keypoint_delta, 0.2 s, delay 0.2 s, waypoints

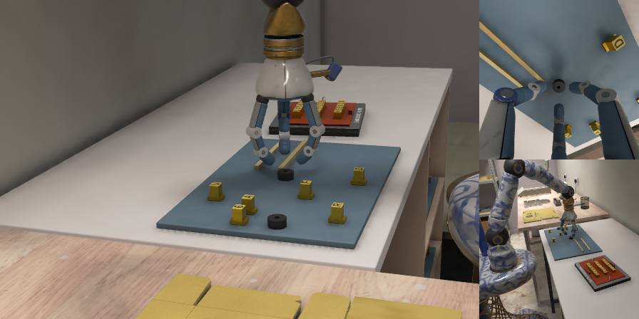R 58 343 1100, 0 100 0, -2 0 -100, 42, tips 0 -32 147, 23 14 147, -24 14 147. Base. Camera 395, -1 31 95, 100 3 0

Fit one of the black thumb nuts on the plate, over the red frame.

R500501502501500485501499511t500506498i492495496m509495497 B500500500
